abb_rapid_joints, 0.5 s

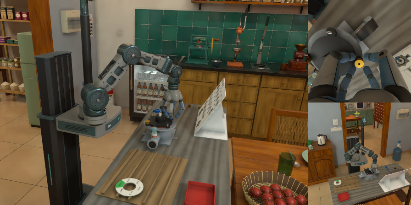R joints 52 -100 35 84 0 61 39, 464 198 120, 0 0 -100, 99 15 0, 39, tips 0 -29 157, 29 0 157, 0 29 157, -29 0 157. Torso joints 581. Base. Camera 815 -1187 705, -30 89 -34, 94 33 3
MoveAbsJ [52.3,-99.6,34.7,84.1,-0.4,61.2,38.7], vmax, fine, tool0;
g_MoveTo 38.9;
Set_thumb [0.0,-28.9,157.5];
Set_index [28.7,0.0,157.0];
Set_middle [0.0,29.0,157.1];
Set_ring [-28.8,0.0,157.3];
Set_torso [580.8];
Set_base [0.0,0.0,0.0];

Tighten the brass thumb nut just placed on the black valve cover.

MoveAbsJ [51.1,-98.6,34.0,85.1,0.0,60.9,-29.8], vmax, fine, tool0;
g_MoveTo 38.7;
Set_index [28.8,0.0,157.0];
Set_middle [0.0,29.6,157.1];
Set_ring [-29.1,0.0,157.4];
